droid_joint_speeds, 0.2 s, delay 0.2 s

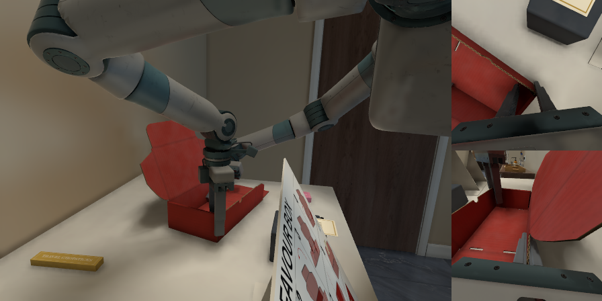R joints 48 34 -72 58 133 -66 79, 611 -128 19, -13 88 -47, 99 11 -6, 3. L joints 82 17 -121 113 68 -63 -26, 447 41 39, 1 -1 -100, -78 63 -1, 41. Torso joints 815. Base. Camera 55 575 393, 55 -80 -23, -82 -57 2

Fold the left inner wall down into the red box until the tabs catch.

[0.00, 0.00, 0.00, 0.00, 0.00, 0.00, 0.00, 1.00, 0.00, 0.02, 0.00, 0.03, -0.04, 0.01, 0.02, 0.80, 0.000, 0.000, 0.000, 0.00]
